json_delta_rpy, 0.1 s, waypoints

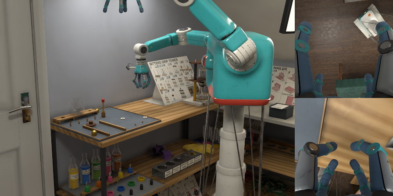R 472 -406 1018, -3 1 -100, -91 -41 2, 36, tips 0 -25 123, 24 0 123, 0 25 123, -25 0 123. L 502 239 1466, 0 0 -100, 0 -100 0, 126, tips 0 73 123, 73 0 123, 0 -73 123, -73 0 123. Base. Camera 319 1828 1493, 5 -97 -24, -100 -5 0

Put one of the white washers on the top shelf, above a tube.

{"right": {"position": {"x": 27.3, "y": 52.7, "z": -18.0}, "rotation": {"roll": 0.1, "pitch": 0.3, "yaw": -0.6}, "thumb": {"thumb_x": 0.0, "thumb_y": 0.2, "thumb_z": 0.0}, "index": {"index_x": 0.1, "index_y": 0.0, "index_z": 0.1}, "middle": {"middle_x": 0.0, "middle_y": 0.3, "middle_z": 0.1}, "ring": {"ring_x": -0.3, "ring_y": 0.0, "ring_z": 0.1}}, "left": {"position": {"x": 1.6, "y": 0.4, "z": -0.6}, "rotation": {"roll": 0.0, "pitch": 0.0, "yaw": -0.1}, "middle": {"middle_x": 0.0, "middle_y": -0.1, "middle_z": 0.0}}, "base": {"forward": 0.6, "left": 0.0, "turn_left": 0.0}}
